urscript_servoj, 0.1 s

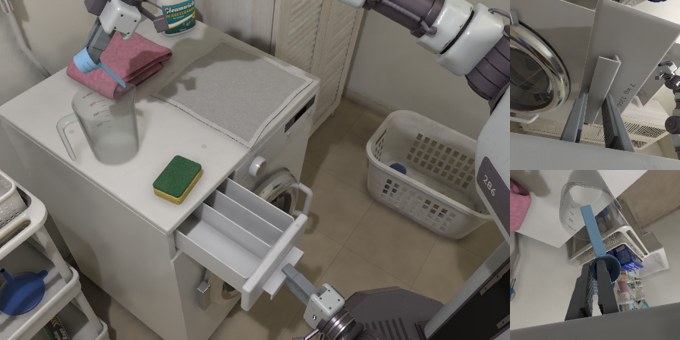R joints 111 34 -104 35 -66 18 81, 760 -400 351, 58 13 -80, -26 96 -4, 9. L joints 2 19 -48 94 -8 11 -77, 423 -105 14, 54 -84 0, 0 0 100, 24. Torso joints 673. Camera 596 304 860, -14 -62 -77, -99 16 5
servoj([1.9364, 0.5919, -1.8104, 0.6045, -1.1517, 0.3095, 1.4148]) # right
rq_move(233) # right
servoj([0.0412, 0.3256, -0.8399, 1.6351, -0.1422, 0.1957, -1.3511]) # left
rq_move(197) # left
set_torso([0.673])

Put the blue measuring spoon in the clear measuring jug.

servoj([1.9171, 0.5612, -1.8211, 0.4985, -1.1320, 0.3298, 1.4493]) # right
rq_move(255) # right
servoj([0.0446, 0.3251, -0.8385, 1.6309, -0.1425, 0.1946, -1.3492]) # left
rq_move(253) # left
